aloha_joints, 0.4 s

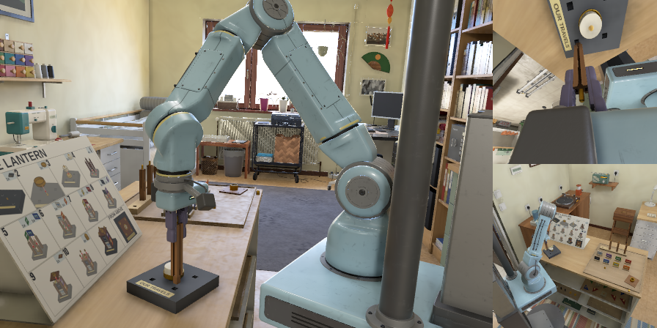R joints -9 32 54 124 -53 50 75, 315 308 136, 0 -1 -100, 3 -100 1, 15. Torso joints 564. Base. Camera -179 821 413, 54 -82 -19, -83 -56 4
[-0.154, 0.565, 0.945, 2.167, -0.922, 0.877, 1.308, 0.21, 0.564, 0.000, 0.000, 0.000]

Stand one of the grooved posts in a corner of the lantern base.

[-0.190, 0.589, 0.902, 2.172, -0.954, 0.839, 1.360, 0.00, 0.564, 0.000, 0.000, 0.000]
